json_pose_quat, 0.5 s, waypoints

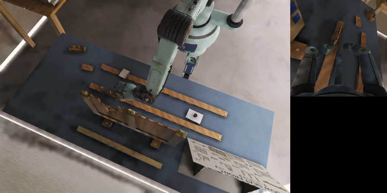R 477 -262 74, -1 -82 -57, -99 6 -8, 27, tips 0 -21 147, 19 11 147, -19 11 146. Base. Camera 822 27 1026, -36 -12 -92, -38 92 3
{"arm": {"position": [0.477, -0.262, 0.074], "rotation": [0.312, 0.592, -0.659, 0.343], "gripper": 0.027, "thumb": [0.000, -0.021, 0.147], "index": [0.019, 0.011, 0.147], "middle": [-0.019, 0.011, 0.146]}, "base": [0.000, 0.000, 0.000]}

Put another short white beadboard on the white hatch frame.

{"arm": {"position": [0.480, -0.315, 0.042], "rotation": [0.341, 0.615, -0.629, 0.332], "gripper": 0.028, "thumb": [0.000, -0.022, 0.146], "index": [0.019, 0.011, 0.146]}}
